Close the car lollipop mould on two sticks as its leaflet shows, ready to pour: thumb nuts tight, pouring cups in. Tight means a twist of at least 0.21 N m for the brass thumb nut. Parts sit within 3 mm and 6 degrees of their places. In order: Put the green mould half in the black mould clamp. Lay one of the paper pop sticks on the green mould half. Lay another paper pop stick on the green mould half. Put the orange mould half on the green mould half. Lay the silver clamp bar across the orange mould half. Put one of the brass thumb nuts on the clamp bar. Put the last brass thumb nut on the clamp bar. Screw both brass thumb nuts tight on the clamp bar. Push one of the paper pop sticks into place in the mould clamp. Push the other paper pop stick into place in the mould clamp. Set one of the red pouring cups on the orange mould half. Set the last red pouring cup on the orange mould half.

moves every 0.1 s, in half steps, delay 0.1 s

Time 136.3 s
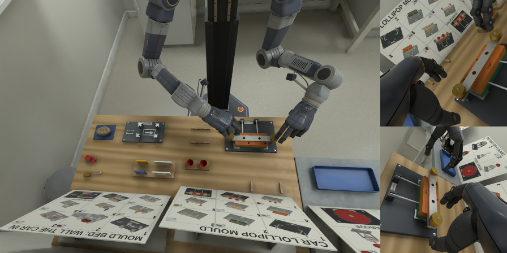C560 R513681344519598490592479469054t515515624i523584626m506584625r490541566l479539559e433657411 L566680338484597484550522584066t515496625i524416626m506416625r490460566l478461559e567669433

R508502493501462510500t500502500i500495500m500495500 L487502500512432498500t500490500i500505500m500505500
R508502493501462510500t500502500i500495500m500495500 L487500500512432498500t500488500i500505500m500505500
R509500495500462513500t500499500i500499500m500499500 L487500498512432498500t500499500i500501500m500501500
R509500495500462513500t500504499i500496499m500496499r500500499l500500499 L489502497512432498500t500496499i500505499m500505499r500500499
R508500493501464510500t501500500i500499500m500499500r500499500l500501500 L491502497512434498500t500496500i500501500m501502500r500500501
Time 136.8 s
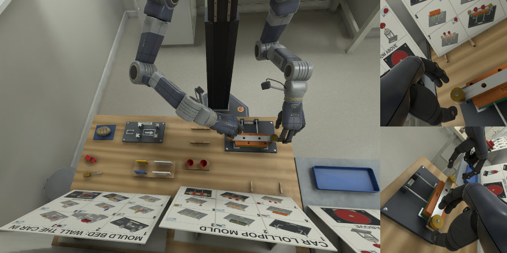C560 R515681342510599497599490505041t515519624i523575626m506575625r490541566l479539559e434646393 L563681338494599489490510599045t515485624i524426626m506425625r490460566l478461559e568669437

R508500493501466510500t500506499i500497499m500497499r500500499 L492500496511436496500r500500501
R509502495501468510500t500500501i501500500m500500501r500500501l501500501 L493500498511440496500i500501500m500501500r500500501
R508500498501472508500 L493500498510446499500i500499500m500499500
R506500498500474506500i500501501 L494500500508454499500t499499500i500499500m500499500
R504506499499484504500t500499500 L496506501506470498500i500499500m500499500
